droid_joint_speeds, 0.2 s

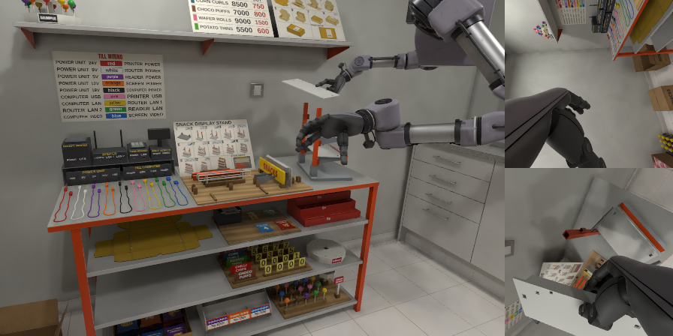R joints -9 73 107 87 -38 139, 541 -458 456, 75 65 -8, 12 -24 -96, 13, tips 15 32 123, 22 60 125, 5 60 124, -12 43 56, -28 40 51. L joints -48 11 128 -70 -54 31, 234 436 354, 5 86 -51, -98 -7 -21, 96, tips 15 12 123, 26 -105 124, 5 -106 125, -16 -106 122, -40 -102 103. Torso joints 717. Base. Camera 9 1222 555, 45 -84 -29, -88 -48 2

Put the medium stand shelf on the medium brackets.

[0.00, 0.01, -0.01, 0.01, 0.00, -0.01, 1.00, 0.000, 0.000, 0.000, 0.000, 0.000, 0.000, 0.000, 0.000, 0.000, 0.000, 0.000, 0.000, 0.000, 0.000, 0.000, 0.00, -0.02, 0.00, -0.01, 0.01, -0.01, 0.00, 0.000, 0.000, 0.000, 0.000, 0.000, 0.000, 0.000, 0.000, 0.000, 0.000, 0.000, 0.000, 0.000, 0.000, 0.000, 0.000, -0.051, 0.194, -0.44]
